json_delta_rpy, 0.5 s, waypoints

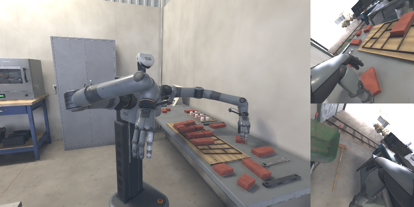R 518 -400 251, -1 0 -100, 57 -82 0, 96, tips 17 -13 122, 29 106 123, 6 107 125, -18 107 121. L 621 459 59, 0 -1 -100, -50 86 -1, 87, tips 17 5 124, 28 -99 125, 6 -98 125, -13 -41 66. Base. Camera 895 -775 530, -66 72 -22, 73 68 1

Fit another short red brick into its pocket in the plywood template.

{"right": {"position": {"x": 0.2, "y": 0.1, "z": -0.1}}, "left": {"position": {"x": -3.2, "y": 3.8, "z": -30.2}, "rotation": {"roll": 0.0, "pitch": 0.0, "yaw": 0.1}, "grip": 0.58, "thumb": {"thumb_x": 0.1, "thumb_y": -8.7, "thumb_z": 0.4}, "index": {"index_x": -1.5, "index_y": 13.0, "index_z": 0.4}, "middle": {"middle_x": 0.0, "middle_y": 10.2, "middle_z": 0.0}, "ring": {"ring_x": 0.0, "ring_y": 0.0, "ring_z": 1.0}}, "base": {"forward": -0.1, "left": 0.0, "turn_left": 0.0}}
